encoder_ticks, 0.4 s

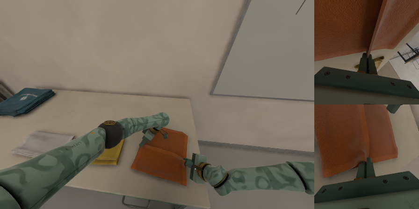R joints 67 44 -120 118 7 -53 47, 381 -116 862, 55 41 -73, 83 -12 55, 3. L joints 66 -2 -95 39 114 -131 -11, 448 145 860, -34 53 -78, -88 12 46, 3. Torso joints 416. Base. Head 7 40. Camera 126 10 1462, 76 9 -64, 12 -99 0
2808,2553,681,3386,2125,1447,2585,3,2794,2026,967,2495,3349,555,1928,3,416,0,0,2048,2128,2503

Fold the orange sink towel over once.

2881,2543,653,3362,2255,1489,2534,30,2804,2049,993,2500,3317,610,1887,30,416,0,0,2048,2129,2503
